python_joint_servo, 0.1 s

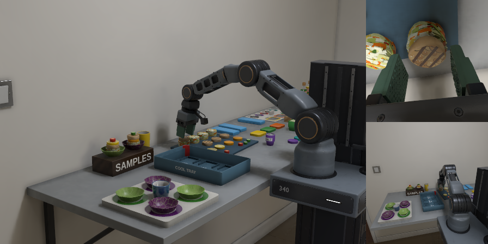R joints 98 55 61 3 53 -9, -23 -627 70, 1 -20 -98, 100 0 1, 54. Torso joints 511. Base. Camera 1623 631 609, -77 -59 -23, -61 79 1
arm.servo_j([1.714, 0.953, 1.064, 0.047, 0.925, -0.165])
arm.gripper.move(0.054)
torso.move(0.511)
base.move(0.000, 0.000, 0.000)

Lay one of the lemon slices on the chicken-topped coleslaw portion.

arm.servo_j([1.727, 0.805, 1.328, 0.050, 0.813, -0.185])
